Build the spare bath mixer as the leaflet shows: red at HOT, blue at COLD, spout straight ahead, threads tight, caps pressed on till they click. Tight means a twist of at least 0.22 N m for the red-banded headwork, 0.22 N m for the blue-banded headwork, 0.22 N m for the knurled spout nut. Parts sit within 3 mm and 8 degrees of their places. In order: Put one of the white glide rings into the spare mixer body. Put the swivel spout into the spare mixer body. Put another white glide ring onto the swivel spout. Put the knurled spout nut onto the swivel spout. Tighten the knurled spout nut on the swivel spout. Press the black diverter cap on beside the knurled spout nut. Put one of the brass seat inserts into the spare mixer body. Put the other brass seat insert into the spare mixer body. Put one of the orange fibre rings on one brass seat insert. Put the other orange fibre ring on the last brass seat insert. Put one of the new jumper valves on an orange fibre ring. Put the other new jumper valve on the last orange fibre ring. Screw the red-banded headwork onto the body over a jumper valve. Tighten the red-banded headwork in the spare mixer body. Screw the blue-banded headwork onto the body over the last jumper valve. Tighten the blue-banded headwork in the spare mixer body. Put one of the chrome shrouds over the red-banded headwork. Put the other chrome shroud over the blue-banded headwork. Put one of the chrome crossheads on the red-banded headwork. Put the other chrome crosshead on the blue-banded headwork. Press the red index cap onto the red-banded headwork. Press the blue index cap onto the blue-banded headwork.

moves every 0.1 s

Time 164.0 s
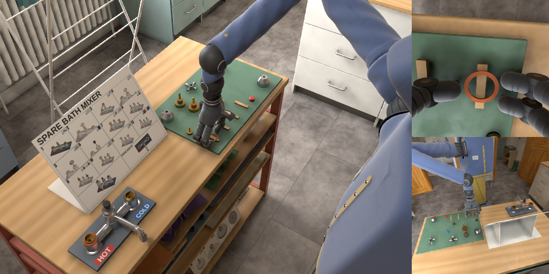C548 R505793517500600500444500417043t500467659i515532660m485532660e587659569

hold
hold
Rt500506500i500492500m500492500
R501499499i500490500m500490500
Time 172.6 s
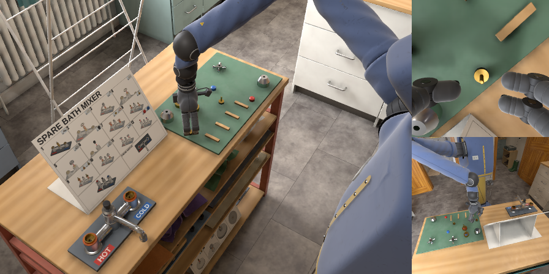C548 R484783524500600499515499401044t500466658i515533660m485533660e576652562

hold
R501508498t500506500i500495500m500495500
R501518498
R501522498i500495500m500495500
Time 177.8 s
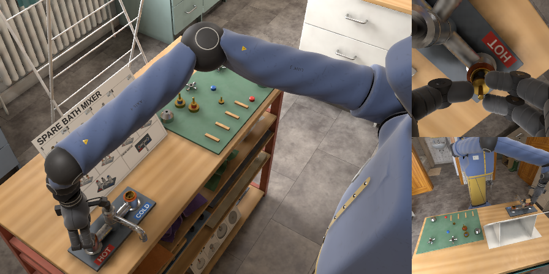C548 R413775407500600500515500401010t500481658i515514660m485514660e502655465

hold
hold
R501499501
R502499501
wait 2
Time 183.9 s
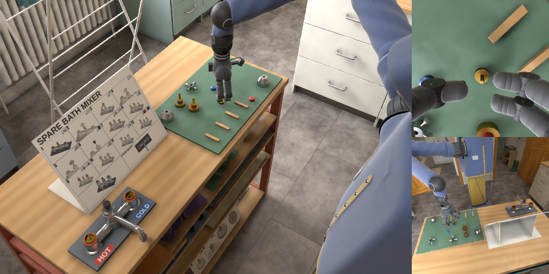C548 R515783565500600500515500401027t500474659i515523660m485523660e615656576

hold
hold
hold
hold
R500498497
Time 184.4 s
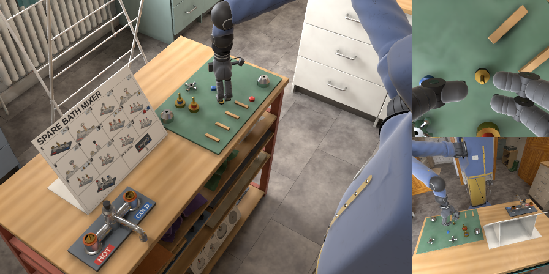C548 R515783565500600500515500401027t500474659i515523660m485523660e615656576

hold
hold
hold
R500508498
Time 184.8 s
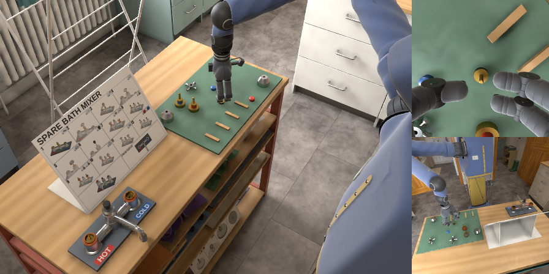C548 R515783564500600500515500401027t500474659i515523660m485523660e615656576

R500518498e498518504
R501522498e498525505
R501518499e499520504
R500510499e501512503
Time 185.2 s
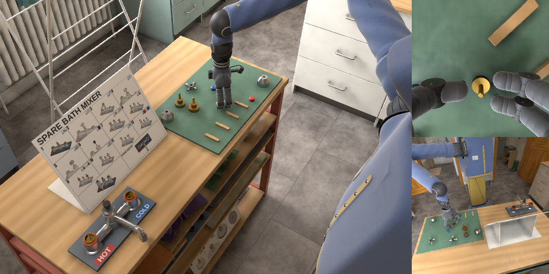C548 R515792564501600500515500401027t500474659i515523660m485523660e614663577

Re499506501
hold
hold
R501499499t500507500i500496500m500496500
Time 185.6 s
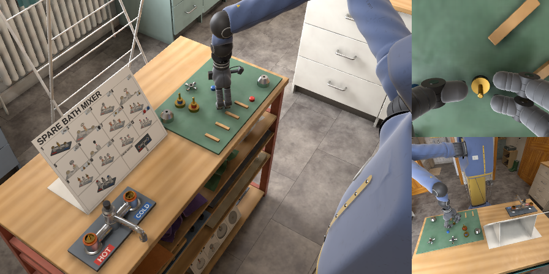C548 R515792564500600500515500401026t500475659i515523660m485523660e614664577

R502499499i500495500m500495500
Rt500506500i500495500m500495500
Rt500503500i500495500m500495500
Rt500502500i500495500m500495500
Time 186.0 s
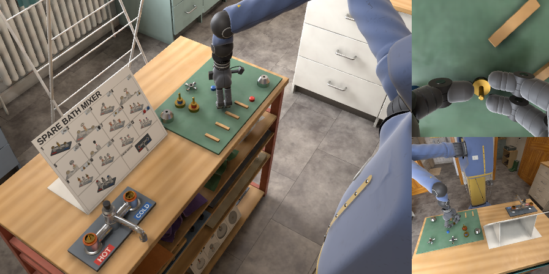C548 R515793564500600500515500401013t500482659i515517660m485517660e614664577

Rt500503500i500495500m500495500
Rt500503500i500495500m500495500
R500497498t500500499i500500499m500499499
R499487496t500501498i500498498m500498498
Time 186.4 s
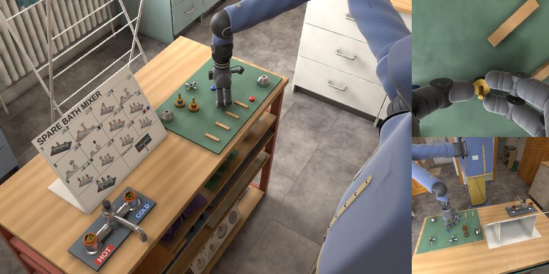C548 R515792564500600500515500401010t500482659i515515660m485514661e614664577

R496477491t500504497i500497498m500497498
R486471476m500497498
R476471460t500505497i500496499m500496498e474485492
R468475448e461484488
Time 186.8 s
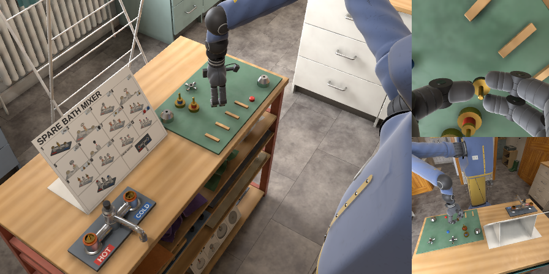C548 R508781553500600500514500401010t500482659i515515660m485514660e609659575

R466479443e456487486
R466483442e454490484
R466485443e453492482
R465487443e453493480
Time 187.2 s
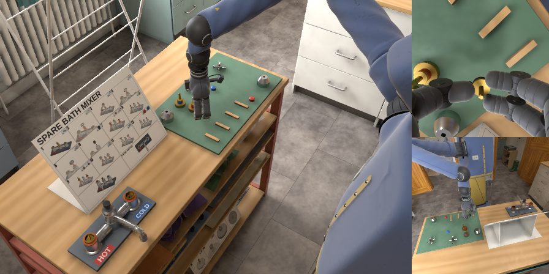C548 R493775529500600501514501401010t500482659i515515660m485514660e590653568

R465488442e453494478
R465489440e452494475
R465490441e452497473
R465491442e453498471
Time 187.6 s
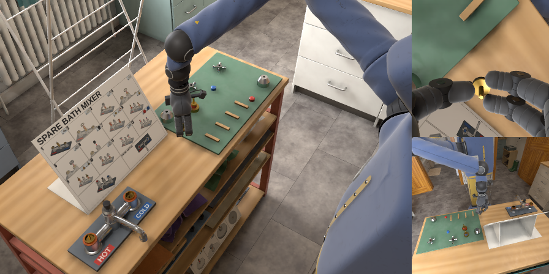C548 R478771505500600501514500401010t500482659i515515660m485514660e568650558

R465491441e453500469
R465492441e454499466
R465493441e455501464
R465495441e456501461
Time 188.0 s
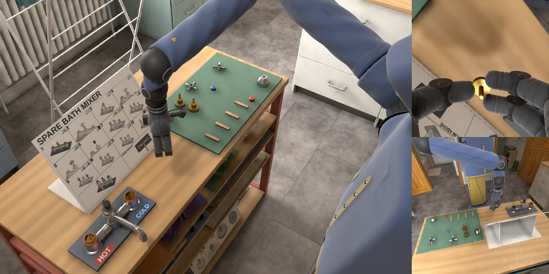C548 R462768481501600500514500401010t500482659i515515660m485514660e548648542

R465496441
R465497441
R465500441e460503453
R467505444e464493448
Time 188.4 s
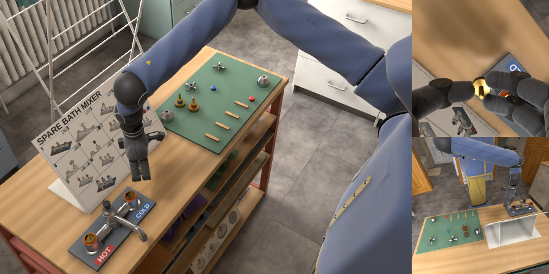C548 R447768456501600500514500401010t500482659i515515660m485514660e530649523

R470509450e468496451
R480513466
R490516482
R498512495
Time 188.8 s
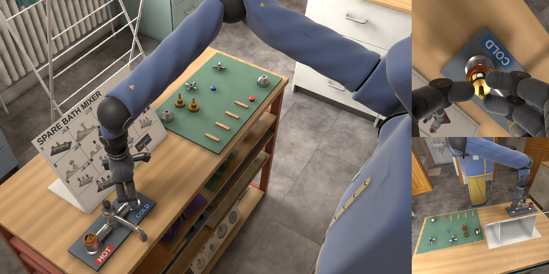C548 R439774444501600500514500401010t500482659i515515660m485514660e519650508

R500504499
hold
hold
hold
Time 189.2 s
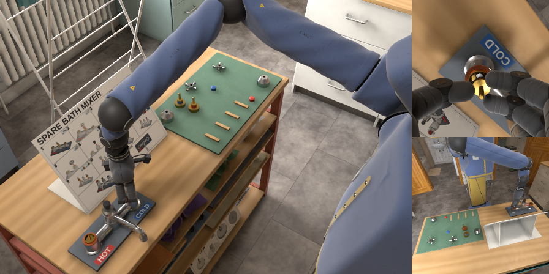C548 R439775444500600500515500401010t500482659i515515660m485514660e519651508

R500499500500500499500
R500500501500500497500
R500502500
R500504499
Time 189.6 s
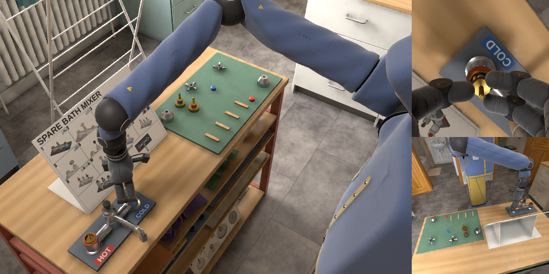C548 R439776445503600500515499401010t500482659i515515660m485514660e518651507

R501504498
R501503498i500495497m500496499
R501503498
R501504499
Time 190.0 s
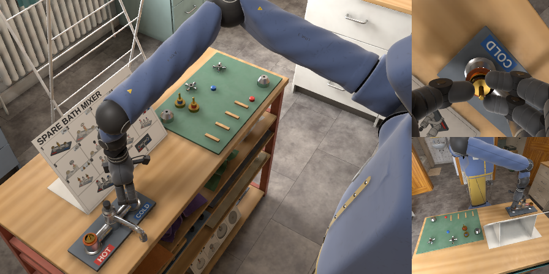C548 R439778445503600500515499401010t500482659i515514660m485514661e518653507

hold
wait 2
R500498498t500503499i500498499m500498499
Rt500500499i500499500m500499500
Rt500498500i500502500m500502500
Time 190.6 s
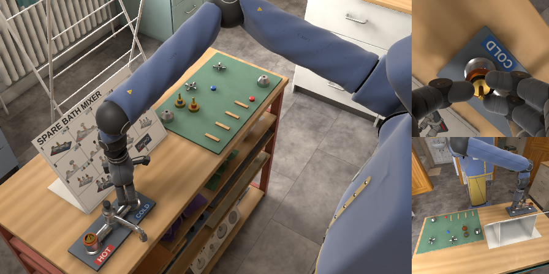C548 R439778445503600500515499401010t500482659i515514660m485514661e517653507

R501498499t500497500i500503500m500503500
Rt500496500i500505500m500506500
R500496499t500496500i500506500m500507500
R500491499t500498500
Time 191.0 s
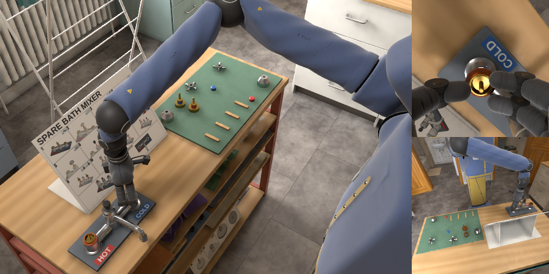C548 R439777445503600500515499401021t500477659i515520660m485520661e518653508

R500484498m500502499
R501477498
R501474499e503485496
R501476499
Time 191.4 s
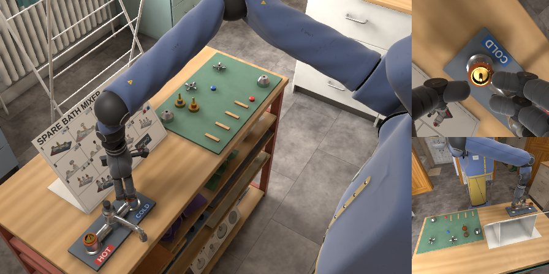C548 R439768445503600500515499401022t500477659i515522660m485521660e519648507

R501483499
R500491499
R500497499500500499500
R500499498
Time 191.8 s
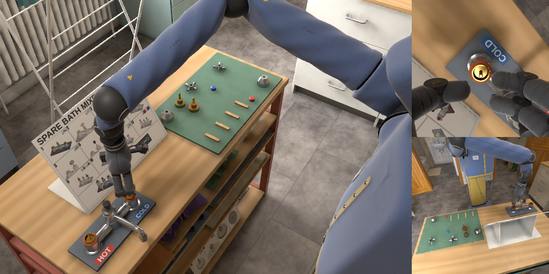C548 R439765445503600500515499401022t500477659i515522660m485521660e520645507

hold
hold
Rt500492508i500508507m500508508
Rt500473518i500529518m500529518
Rt500453520i500547519m500547519
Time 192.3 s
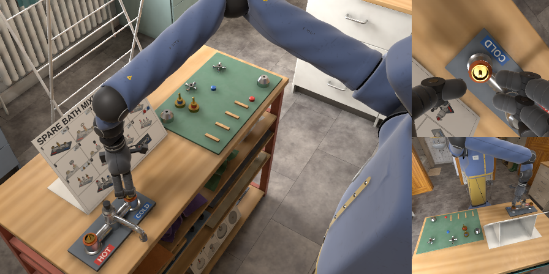C548 R439765445503600500515499401043t500467668i515532669m485532670e520645507

Rt500444509i500553510m500553510
hold
Rt500478496i500519498m500519498
Ri500510498m500511498
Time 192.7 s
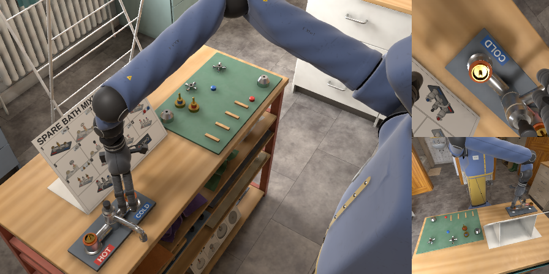C548 R439765445504600500515499401150t500412678i515584680m485584680e520645507

Rt500496499m500507498
Ri500504499
R501499501t500505500i500497500m500497500
R505498509t500512500i500488500m500488500
